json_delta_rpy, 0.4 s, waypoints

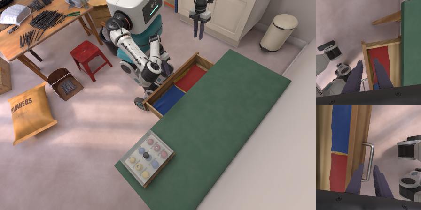R 269 -115 749, 30 -8 -95, -92 24 -31, 27. L 387 139 906, 10 -13 -99, 96 -25 13, 31. Base. Camera 664 -753 1702, -30 35 -89, 87 49 -10

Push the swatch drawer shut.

{"right": {"position": {"x": 11.4, "y": -3.5, "z": -57.2}, "rotation": {"roll": -0.6, "pitch": -1.6, "yaw": 0.0}}, "base": {"forward": 0.2, "left": 0.0, "turn_left": 0.0}}
